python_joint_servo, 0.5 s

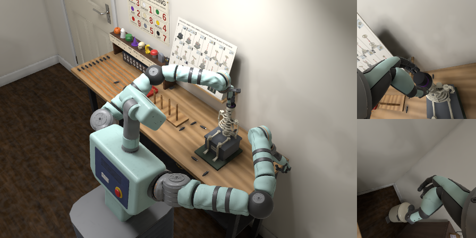R joints 85 88 -60 111 119 -135 153, 490 -402 265, 0 1 -100, 42 -91 -1, 28, tips 13 11 91, 13 66 92, 5 37 62. L joints 127 27 -96 62 118 -92 122, 626 -25 327, 5 -21 -98, -87 -49 6, 46, tips 13 -10 104, 20 -68 106, 6 -69 106. Torso joints 217. Base. Camera -435 -796 1409, 50 54 -68, 74 -68 1
right.servo_j([1.482, 1.540, -1.044, 1.946, 2.082, -2.362, 2.677])
right.gripper.move(0.028)
right.move_thumb(0.013, 0.011, 0.091)
right.move_index(0.013, 0.066, 0.092)
right.move_middle(0.005, 0.037, 0.062)
left.servo_j([2.218, 0.479, -1.671, 1.076, 2.063, -1.603, 2.133])
left.gripper.move(0.046)
left.move_thumb(0.013, -0.010, 0.104)
left.move_index(0.020, -0.068, 0.106)
left.move_middle(0.006, -0.069, 0.106)
torso.move(0.217)
base.move(0.000, 0.000, 0.000)

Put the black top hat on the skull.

left.servo_j([2.285, 0.578, -1.650, 1.160, 2.133, -1.679, 2.147])
left.move_middle(0.006, -0.068, 0.106)
